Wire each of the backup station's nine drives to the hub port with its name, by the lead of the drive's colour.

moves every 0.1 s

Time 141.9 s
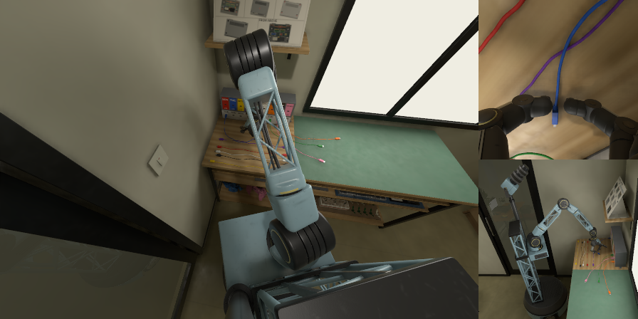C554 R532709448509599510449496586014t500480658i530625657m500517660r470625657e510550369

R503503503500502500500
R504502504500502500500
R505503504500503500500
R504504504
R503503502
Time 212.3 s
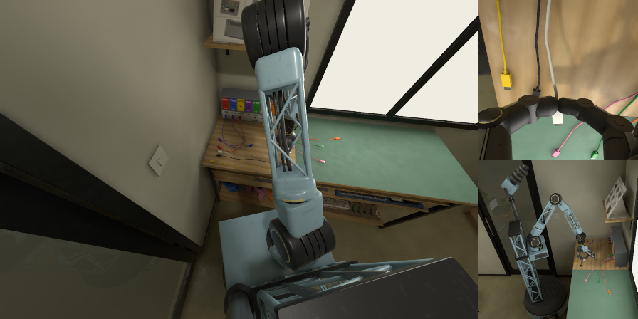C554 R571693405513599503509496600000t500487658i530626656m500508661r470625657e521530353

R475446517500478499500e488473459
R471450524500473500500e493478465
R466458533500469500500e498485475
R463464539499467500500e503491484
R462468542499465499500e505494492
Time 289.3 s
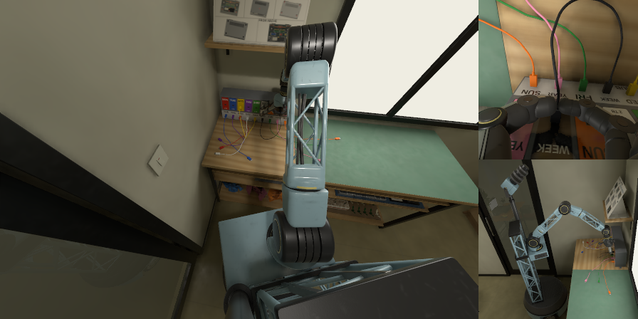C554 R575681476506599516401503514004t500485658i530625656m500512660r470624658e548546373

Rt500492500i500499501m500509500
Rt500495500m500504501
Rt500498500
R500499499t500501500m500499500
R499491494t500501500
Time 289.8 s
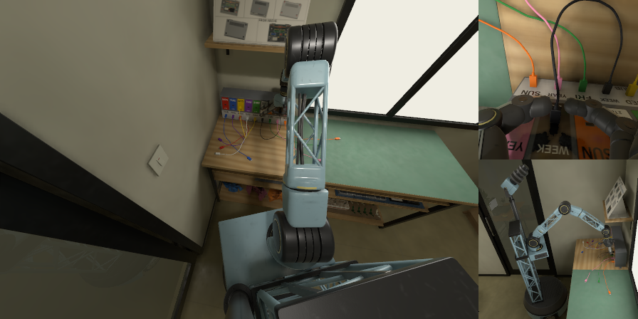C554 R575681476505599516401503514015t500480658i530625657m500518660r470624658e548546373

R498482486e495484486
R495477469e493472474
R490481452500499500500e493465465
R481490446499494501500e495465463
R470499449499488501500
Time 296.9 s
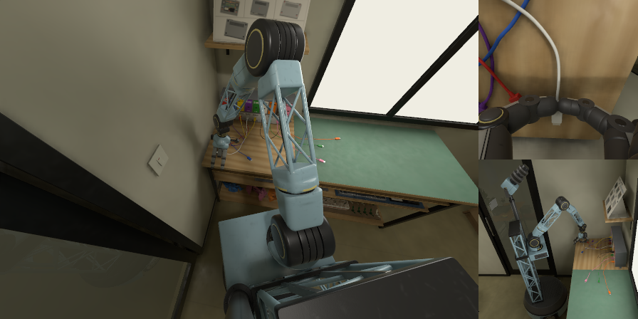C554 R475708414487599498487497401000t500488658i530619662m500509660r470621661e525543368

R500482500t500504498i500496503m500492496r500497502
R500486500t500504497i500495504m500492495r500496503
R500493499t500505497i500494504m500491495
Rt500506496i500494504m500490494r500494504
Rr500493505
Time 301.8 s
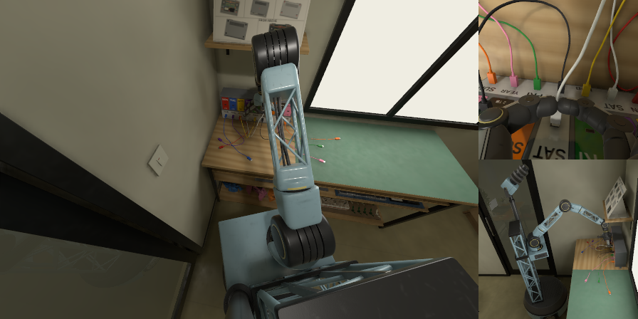C554 R547681479514598513402512515000t500488658i530626655m500508660r470626656e527549374

hold
R501499504
hold
R500499504
R500499504
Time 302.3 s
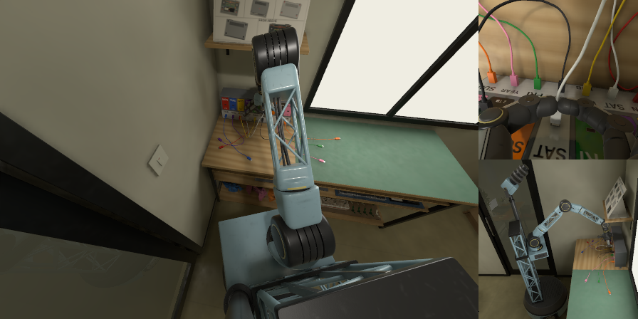C554 R547681480514598513402512515000t500487658i530626655m500508660r470626656e527550374

hold
hold
R501499506
R501499509
R501499510
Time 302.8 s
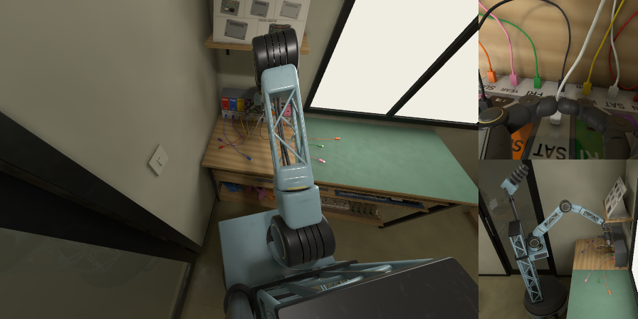C554 R547681481514598513402512515000t500487658i530626655m500508660r470626656e528550375

R501499511
R502499511
R502499511
hold
hold
R501500506
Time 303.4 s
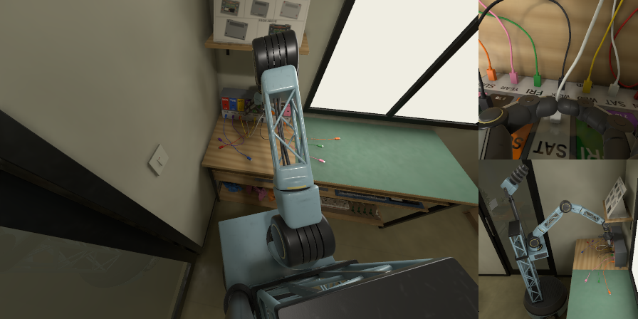C554 R547681482514598513402512516000t500487658i530626655m500508660r470626656e528551376

R500501501
R500501500
hold
hold
Rt500500499i500499501m500503500r500499501
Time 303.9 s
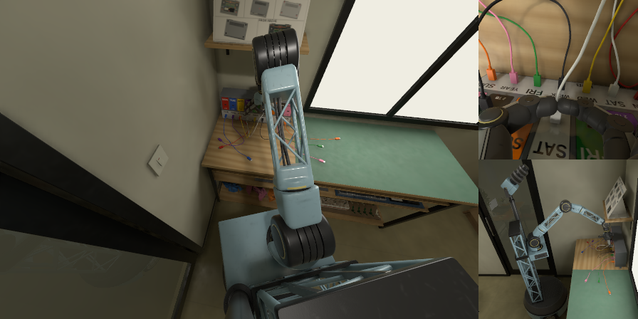C554 R547681481514598514402512515000t500487658i530626655m500508660r470626656e528551375

R500500500t500496500m500507500
Rt500492499m500512499
Rt500491500m500510500
Rt500495500m500504500
Rt500499500
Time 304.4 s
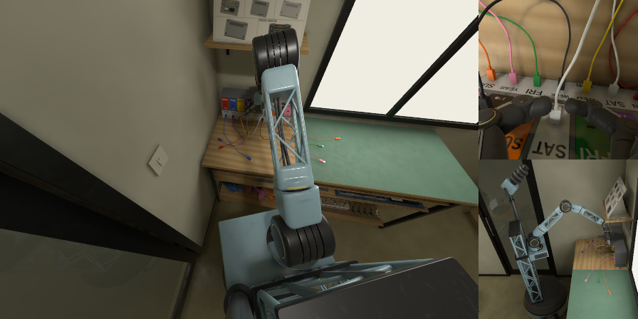C554 R547681481514598514402512515016t500480658i530625656m500519660r470625657e528551375

R500499499
R499491494m500499500
R498482486
R495477468
R490480452500498500500
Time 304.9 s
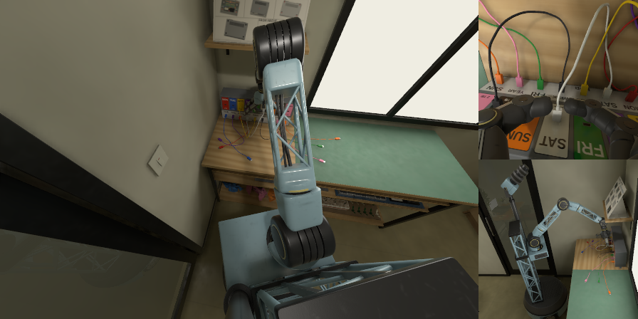C554 R546675472514598514402512515014t500480658i530625656m500518660r470625657e527544369

R482490446499491500500e495465464
R476501452499482501500e500472470
R470511466498473502500
R467514477498468502500
R465516483498465502500
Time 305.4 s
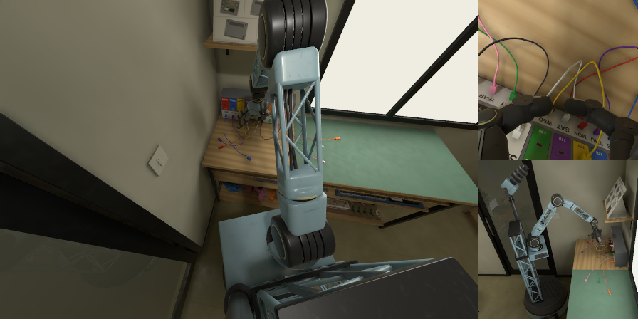C554 R531677454506598517404510474014t500480658i530625656m500517660r470625657e529531356

R464516484498464503500
R465515484498464503500
R466516484498464503500
R465516485498464502500
R465516484497464502500
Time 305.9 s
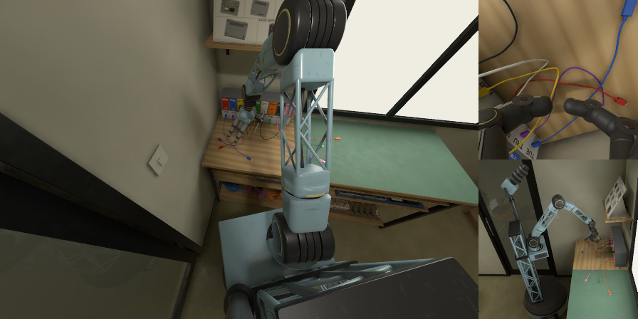C554 R513685446492599513438505421014t500480658i530625656m500517660r470625657e539532359

R465516484497465502500
R465517484497465501500e509514516
R465516484497464501500e504516516
R464516484496464501500
R465516484497464500500e506521520
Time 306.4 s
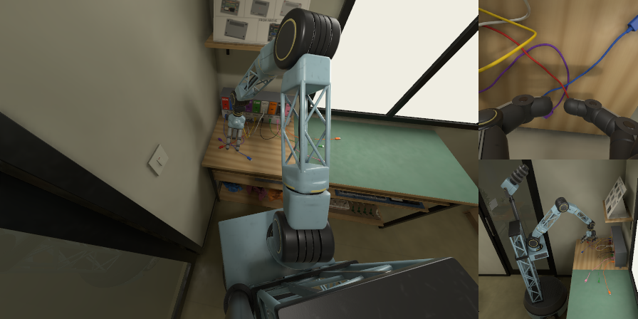C554 R495693437487599500497499400014t500480658i530625656m500517660r470625657e543539367

R466518485497466500500e513526524
R472525487498472500500e516532528
R480532492498480500500e515536528
R490530495499490500500e508529521
R496522498500497500500
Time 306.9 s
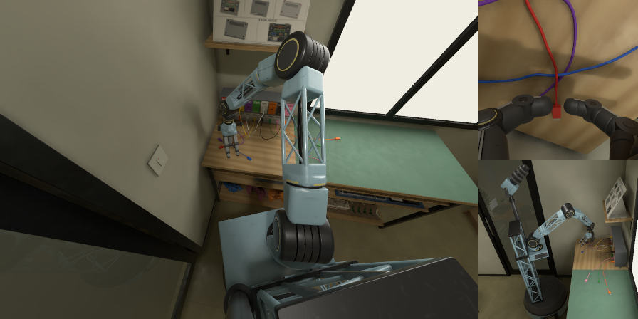C554 R484706432489599492534496406014t500480658i530625656m500517660r470625657e548554379

R500511500
hold
hold
R501499499500500500500
hold
R499501500
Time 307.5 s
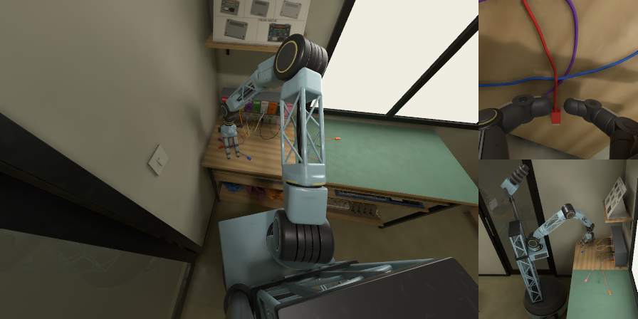C554 R484708432489599492534496406014t500480658i530625656m500517660r470625657e548556380

R497502500
R495503499
R495504498500501500500
R496504498
R496503498
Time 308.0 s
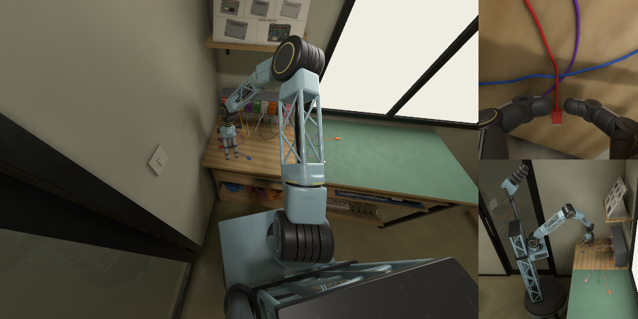C554 R482710432489599492533496406014t500480658i530625656m500517660r470625657e546557381

R498503499
R499503500
R500504500
R500504500
R500504499
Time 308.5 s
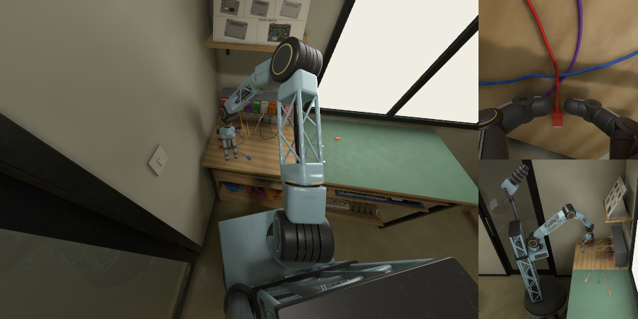C554 R482711432489599492533496406014t500480658i530625656m500517660r470625657e546558382

R500503500
R500500500
Rt500500501
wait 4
R500500499
R498501498
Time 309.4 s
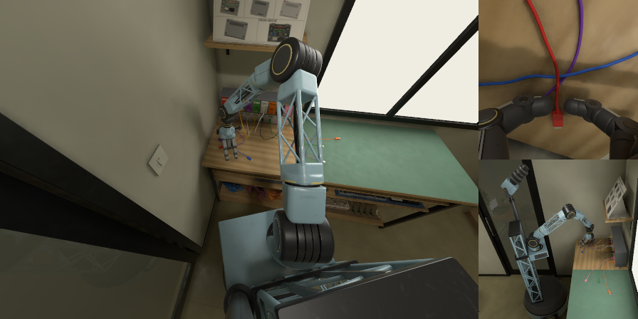C554 R482711432489599493533497406014t500481658i530625656m500517660r470625657e545558382

R495501497500500501500
R493501497
R494501498t500499501
R496501499
hold
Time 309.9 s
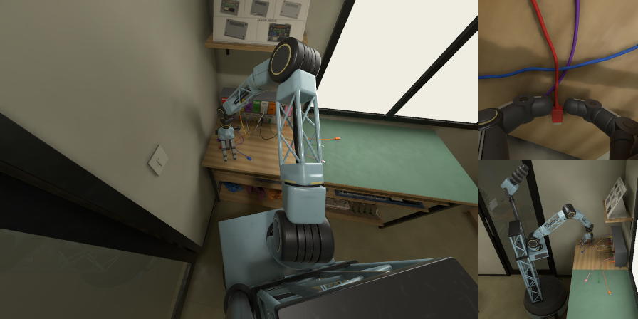C554 R479711431488599493533497406013t500481658i530625656m500517660r470625657e545558382

hold
hold
Rt500498501
R499502500
hold
hold
Rt500498502
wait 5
Rt500502501m500497500
R499502500t500504501m500495500
hold
Rt500504500m500495500
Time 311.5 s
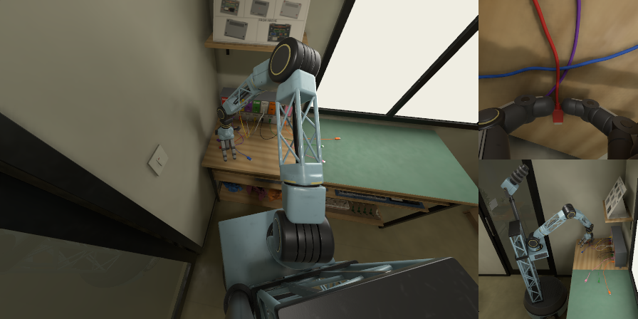C554 R479712431488599493533497406007t500483657i530625656m500514660r470625657e544558382

Rt500503500m500495500
Rt500503500m500495500
Rt500503501m500495500
Rt500503501m500495500
Rt500499501m500499500
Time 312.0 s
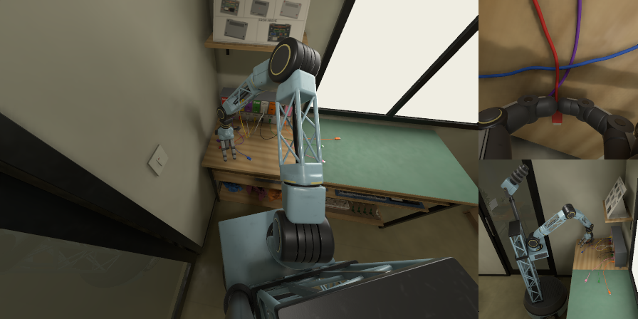C554 R479712431488599493533497406000t500486658i530625656m500508661r470625657e544558382

Rt500508495i500496504m500486491r500496503
R500501499t500516489i500493506m500474480r500493506
R500499499t500522484i500493506m500466471r500493506
R500493499i500492506r500492506
R500486500t500522485i500492506r500492506
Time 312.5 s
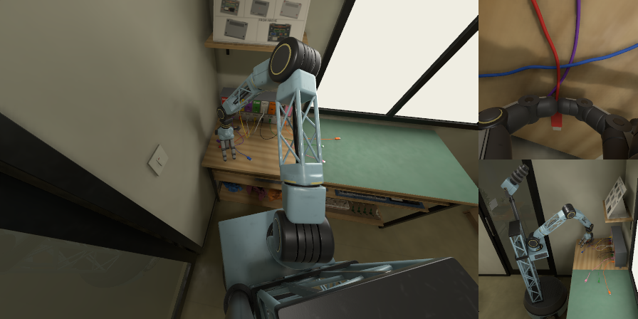C554 R479711430488599493533497406000t500488657i530618663m500507660r470617663e545558381

R500481500i500492506r500492506
R501481501i500492505m500466471r500492505
R501486501t500522484i500492505r500492505
R500493500i500492505r500492505
Ri500492505r500492505
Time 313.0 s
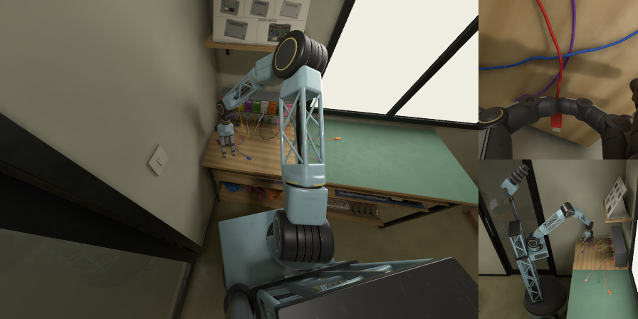C554 R479703431488599493533497406000t500488658i530606671m500507661r470605671e546553379

Ri500492504r500492504
hold
Ri500492503r500493502
Ri500495501
Ri500495501r500495501
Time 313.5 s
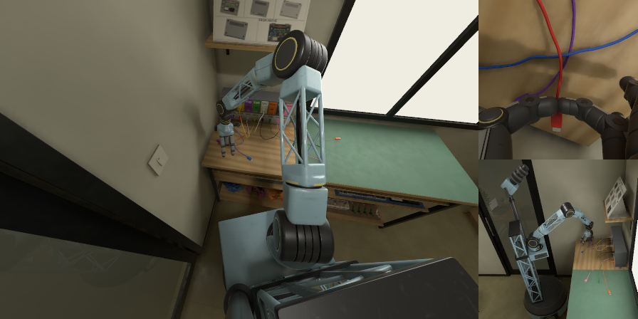C554 R479703431488599493533497406000t500488658i530593676m500507661r470593676e546554379

Ri500495501r500494501
Ri500493501r500494501
Ri500493501r500493501
Ri500493501r500493501
hold
hold
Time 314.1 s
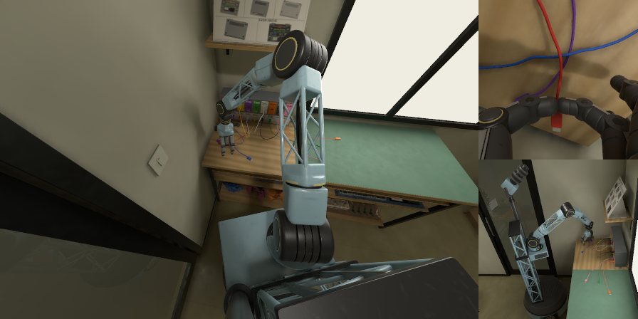C554 R479703431488599493533497406000t500488658i530583678m500507661r470582678e546554379

hold
R502489498
R505476497500501500500
R508458497500505500500
R510452499500511500500
R508461509501521500500
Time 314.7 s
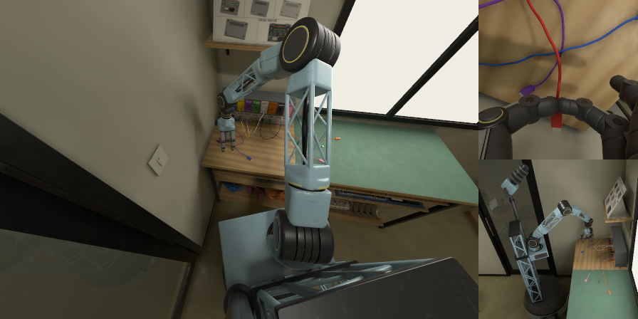C554 R482689430488599494526497404000t500488658i530582678m500507661r470582678e550544371

R505478520502530500500
R503490527502535500500
R502492527501536499500
R503491526502536499500
R502492527502536499500e471495493
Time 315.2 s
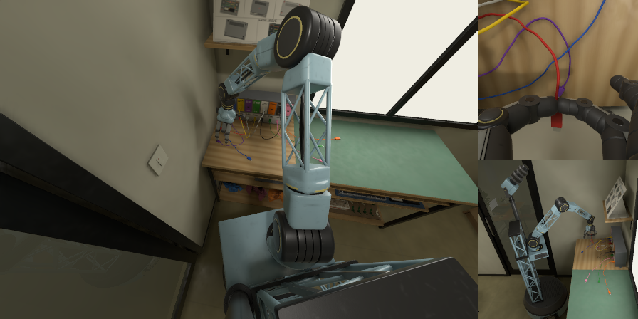C554 R484682442488599504468500405000t500488658i530582678m500507661r470582678e542539366

R503492526502536499500
R503491526502536498500
R503492527501536498500
R503492527501535498500
R503492527501535497500
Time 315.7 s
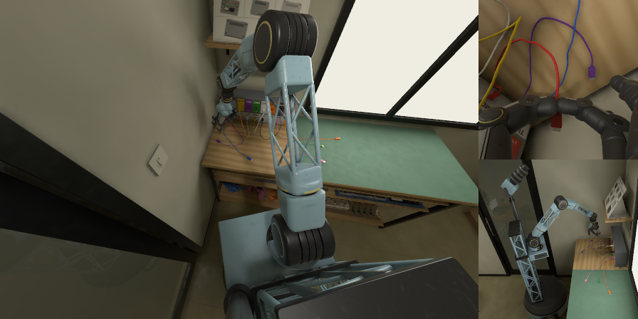C554 R486678456496599511418503443000t500488658i530582678m500507661r470582678e528539365

R502492528501535497500
R500498537501530498500
R498506546500523498500
R495513551500513499500
R491515547
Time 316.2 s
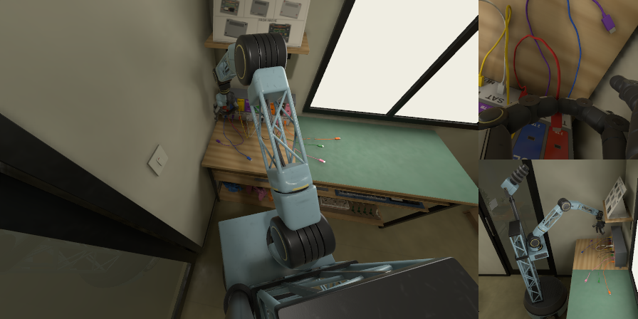C554 R486678476505599510401506485000t500488658i530582678m500507661r470582678e517553373

R492513536
R494509523
R497504510
R499500503
hold
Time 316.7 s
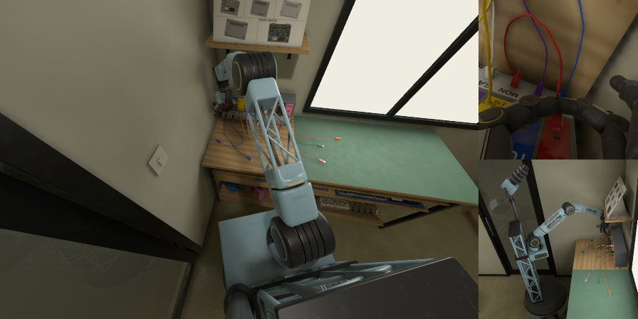C554 R483682487505599511401506486000t500488658i530582678m500507661r470582678e515564380

hold
R498501503
R497501506
R496502507
R497500507501501500500
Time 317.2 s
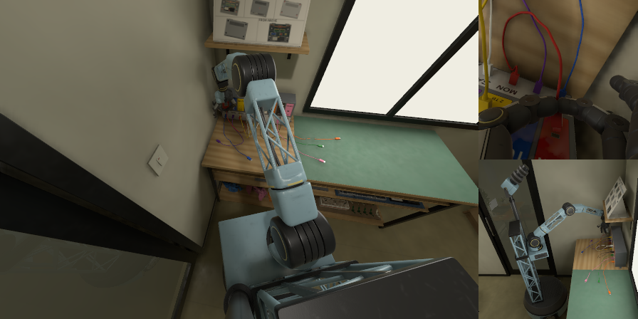C554 R482683488505599511401506486000t500488658i530582678m500507661r470581678e514566381

R498500505i500498500r500497500
R499500505r500496499
R499500504
R500500503500501500500r500500498
R499500502500507500500r500504498
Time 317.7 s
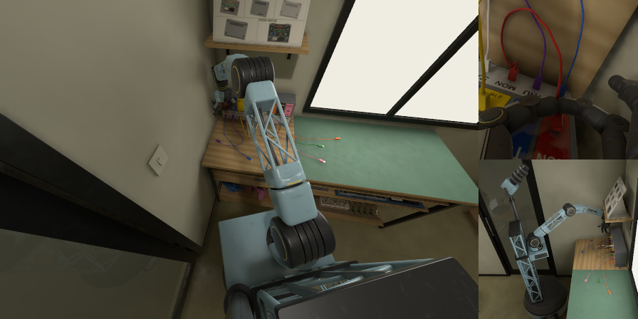C554 R482683491505599512401506487000t500488658i530580678m500507661r470574678e514568382

R499500502500512500500r500509498
R498499501500513500500
R498498501500511500500r500504501
R498497502500508500500r500505501
R498497503500505500500r500505500
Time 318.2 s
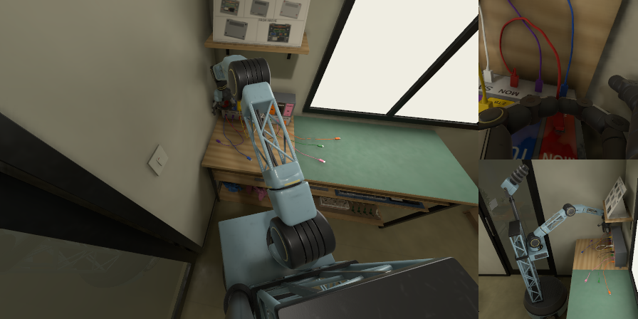C554 R482682491507599510400506505000t500489658i530580678m500507661r470577679e511570382

Rr500508499
Rr500508497
R500499502500500500500r500509496
hold
R499498502
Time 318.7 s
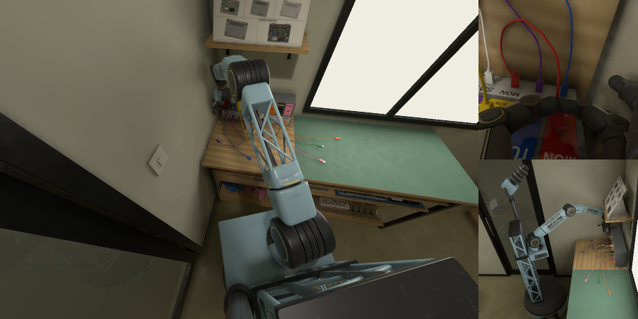C554 R482682491507599510400507507000t500488658i530580678m500507661r470578679e511570383

R498498501
R498498499
R498498498
hold
hold
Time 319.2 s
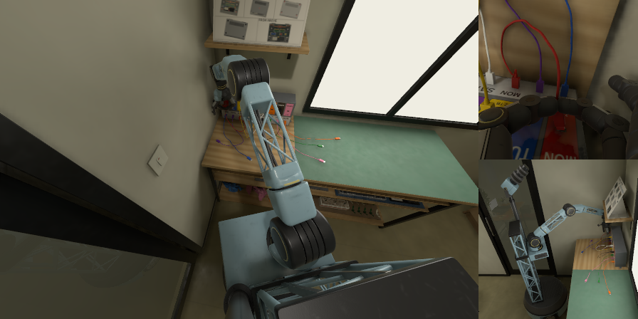C554 R482682491507599510400507507000t500488658i530580678m500507661r470579678e511570382

R498499501
R498499502500500501500
R498498504500500505500
R497497505501501508500
R497495506501501510500r500502499
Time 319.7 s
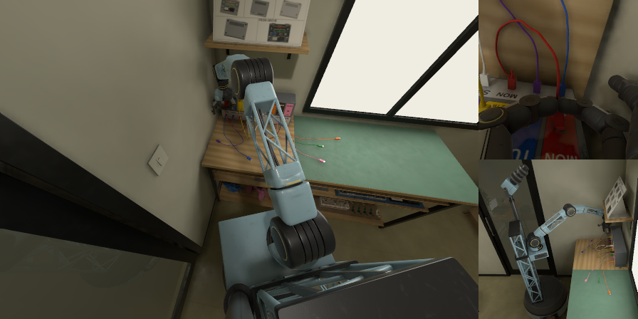C554 R481682491501600510400500508000t500488658i530580678m500507661r470577679e513569383

R496493508502501510500
R495493510502502510500r500505498
R496493511502502509500r500511497
R496494510501500507500r500516495
R497493512i500504499r500520494
